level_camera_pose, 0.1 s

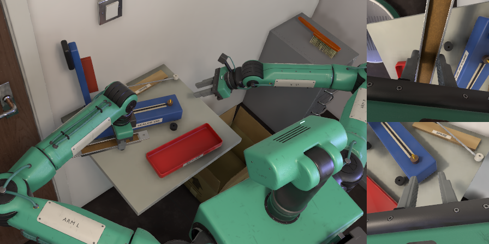R 191 1087 945, -77 63 12, 16 0 99, 35. L -64 1060 689, 0 100 0, -36 0 93, 31. Base. Camera 1216, 10 80 59, 99 -12 0
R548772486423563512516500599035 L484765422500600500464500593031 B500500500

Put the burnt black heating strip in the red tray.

R540773485430568524532500595035 L479765418499600500464500593021
